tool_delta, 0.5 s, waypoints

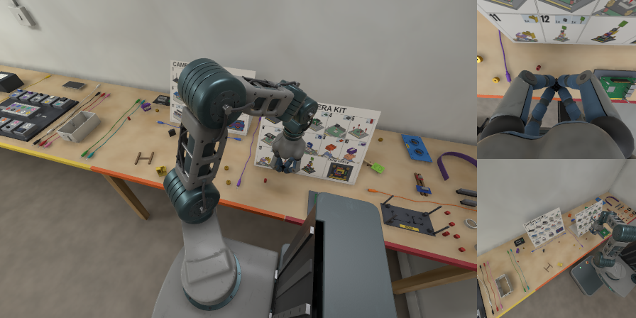R 166 599 462, 0 100 0, 53 0 -85, 15, tips 0 -17 157, 17 0 157, 0 18 157, -18 0 157. Base. Head -74 50. Camera 720, 0 77 64, 100 0 0

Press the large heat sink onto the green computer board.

R562641502500500565486t500505498i494500497m499491496r508500496 B500500500
